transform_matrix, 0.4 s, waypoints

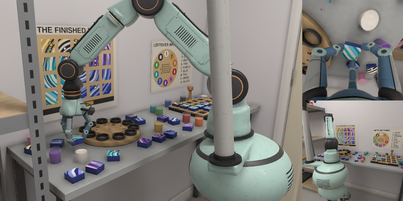R 446 246 912, -1 0 -100, 52 86 0, 49, tips 0 -32 146, 28 16 147, -28 16 146. Base. Camera -272 890 1297, 50 -83 -25, -85 -52 2
matrix: -0.857 0.515 -0.006 0.446 0.515 0.857 0.001 0.246 0.005 -0.002 -1.000 0.912; gripper: 0.049; thumb: 0.000 -0.032 0.146; index: 0.028 0.016 0.147; middle: -0.028 0.016 0.146
base: 0.000 0.000 0.000

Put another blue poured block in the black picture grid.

matrix: -0.610 0.792 -0.012 0.419 0.792 0.610 -0.002 0.166 0.005 -0.010 -1.000 0.936; gripper: 0.034; thumb: 0.000 -0.027 0.145; index: 0.021 0.012 0.145; middle: -0.021 0.013 0.144
